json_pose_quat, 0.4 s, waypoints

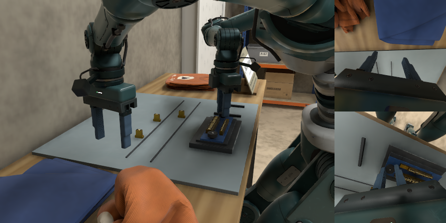R 234 -33 59, 0 -1 -100, -57 82 -1, 24. L 414 301 90, 0 0 -100, 97 -25 0, 68. Base. Camera 98 796 355, 33 -88 -34, -94 -35 -1
{"right": {"position": [0.234, -0.033, 0.059], "rotation": [0.001, -0.301, 0.954, -0.003], "gripper": 0.024}, "left": {"position": [0.414, 0.301, 0.090], "rotation": [0.001, 0.791, 0.612, -0.001], "gripper": 0.068}, "base": [0.000, 0.000, 0.000]}

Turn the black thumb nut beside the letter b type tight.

{"right": {"position": [0.233, -0.033, 0.059], "rotation": [-0.001, -0.281, 0.960, 0.002], "gripper": 0.031}}
